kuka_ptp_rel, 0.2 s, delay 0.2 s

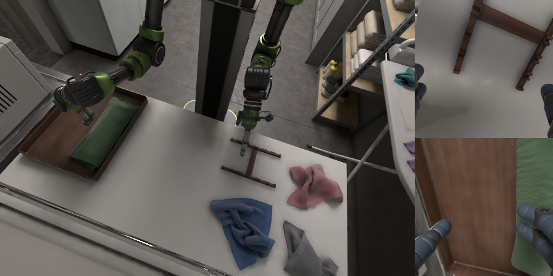R joints 4 20 91 -58 -97 -109, 580 -393 946, 1 -31 -95, 0 95 -31, 74, tips 0 -46 146, 12 45 147, -12 44 146. L joints -2 -15 136 -13 -74 -164, 433 238 950, 14 3 -99, 95 26 15, 126, tips 0 75 145, 12 -74 147, -12 -74 146. Torso joints 649. Base. Camera 864 177 1628, -48 -8 -87, -32 94 9

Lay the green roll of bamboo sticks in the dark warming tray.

R: PTP_REL {A1 0.96, A2 -0.03, A3 -1.18, A4 2.14, A5 0.71, A6 0.58}
R: GRIP(73.0)
